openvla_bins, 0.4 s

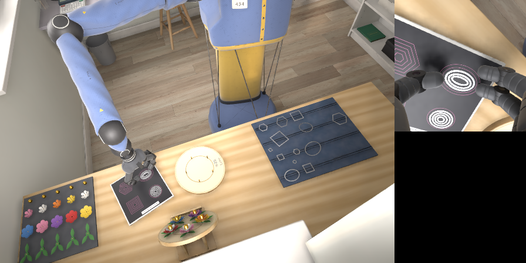R -247 188 1164, 14 51 85, 59 -73 34, 49, tips 0 -36 159, 15 35 160, -15 35 161. Base. Camera 1848, -13 -52 -84

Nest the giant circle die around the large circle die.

155 111 114 128 131 131 79 128 129 128 128 127 128 128 127 127 128 128 128
